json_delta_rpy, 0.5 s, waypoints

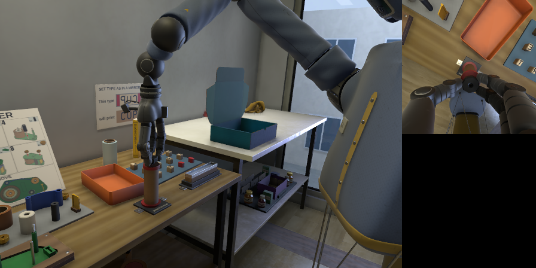R 701 3 163, -1 -1 -100, -3 -100 1, 27, tips 0 -24 176, 15 25 178, -15 25 177. Camera 460 764 438, 12 -96 -25, -99 -13 5

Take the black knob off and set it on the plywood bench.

{"arm": {"position": {"x": -4.2, "y": -1.2, "z": 3.7}, "rotation": {"roll": 0.5, "pitch": -0.3, "yaw": 57.3}, "grip": 0.08, "thumb": {"thumb_x": 0.0, "thumb_y": 30.1, "thumb_z": -14.2}, "index": {"index_x": 0.0, "index_y": -24.9, "index_z": -10.1}, "middle": {"middle_x": 0.0, "middle_y": -22.9, "middle_z": -8.7}}}
